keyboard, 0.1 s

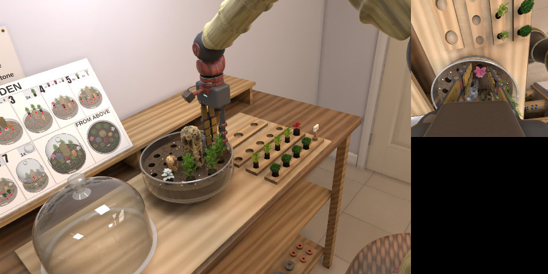R -15 514 852, -1 100 0, 63 0 -78, 40. Camera 644, -5 51 86, 100 9 0

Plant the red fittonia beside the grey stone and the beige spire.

> r8 w1
